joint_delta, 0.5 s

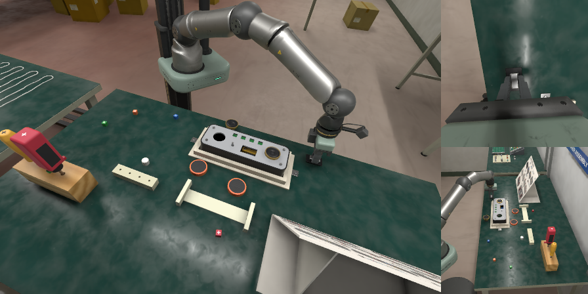R joints -7 63 8 49 -4 61 -28, 756 142 19, 10 9 -99, 64 -77 0, 17. Torso joints 440. Base. Camera 933 -393 550, -53 38 -76, 52 85 6

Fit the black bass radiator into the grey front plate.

R558374507638509491464483 B500500500
